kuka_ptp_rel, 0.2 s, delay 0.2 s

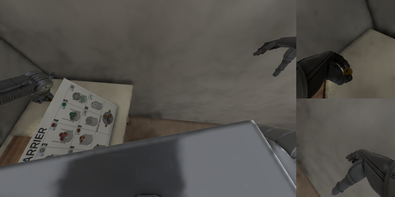R joints -65 63 93 127 90 -81 9, 323 -466 336, 0 0 -100, 100 0 0, 81, tips 13 -11 103, 18 89 104, 3 90 105, -11 90 102, -24 88 86. L joints 88 66 -119 95 51 -78 125, 476 471 80, 0 0 -100, -14 -99 0, 18, tips 12 -24 104, 20 -54 105, 5 -55 105, -9 -36 47, -18 -35 43. Torso joints 766. Base. Camera 115 -11 616, 45 -8 -89, -17 -98 0

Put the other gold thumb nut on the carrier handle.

R: PTP_REL {A1 0.18, A2 -0.62, A3 0.38, A4 0.42, A5 0.28, A6 -0.29, A7 -0.22}
L: PTP_REL {A1 0.20, A2 0.62, A3 -0.03, A4 0.85, A5 -0.32, A6 -0.19, A7 0.23}
L: GRIP(2.9)
L: SET_thumb({thumb_x 1.3, thumb_y 0.3, thumb_z -0.1})
SET_base({forward -11.0, left 1.2, turn_left 1.35})
